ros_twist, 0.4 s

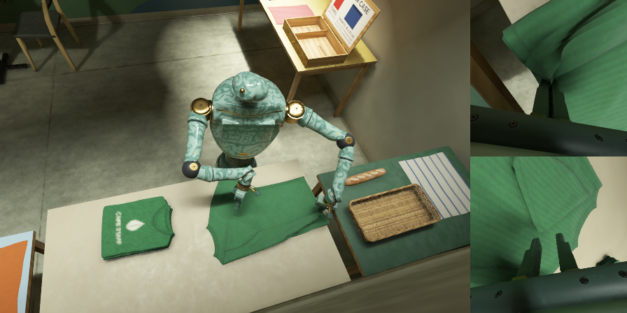R 462 -47 901, 54 -20 -82, 75 -34 57, 24. L 457 450 826, 0 0 -100, -42 -91 0, 3. Base. Camera 972 -185 2293, -51 9 -86, 4 100 8

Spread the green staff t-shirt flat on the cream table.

right_twist: {linear: {x: 0.000, y: 0.000, z: 0.000}, angular: {x: 0.00, y: 0.00, z: 0.00}}
right_gripper: {position: 0.024}
left_twist: {linear: {x: -0.031, y: -0.002, z: -0.003}, angular: {x: 0.00, y: 0.00, z: 0.00}}
left_gripper: {position: 0.003}
cmd_vel: {linear: {x: 0.000, y: 0.000}, angular: {z: 0.000}}
